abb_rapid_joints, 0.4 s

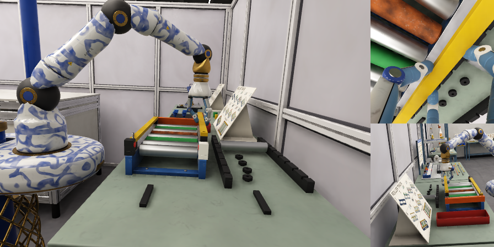R joints -5 39 30 76 -20 70 35, 559 211 134, 0 0 -100, 100 1 0, 56, tips 0 -6 146, 44 26 147, -43 27 147. Torso joints 524. Base. Camera 535 -666 286, -3 98 -19, 100 4 4
MoveAbsJ [-4.9,39.1,29.6,76.0,-19.7,69.7,35.3], vmax, fine, tool0;
g_MoveTo 56.4;
Set_thumb [0.0,-6.5,146.1];
Set_index [43.9,26.4,146.8];
Set_middle [-43.4,26.6,147.4];
Set_torso [524.1];
Set_base [0.0,0.0,0.0];

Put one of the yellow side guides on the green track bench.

MoveAbsJ [-5.0,39.0,29.3,76.4,-19.5,69.4,35.1], vmax, fine, tool0;
g_MoveTo 41.4;
Set_thumb [0.0,4.9,140.0];
Set_index [43.1,17.1,146.3];
Set_middle [-42.8,18.8,147.1];
Set_torso [553.6];
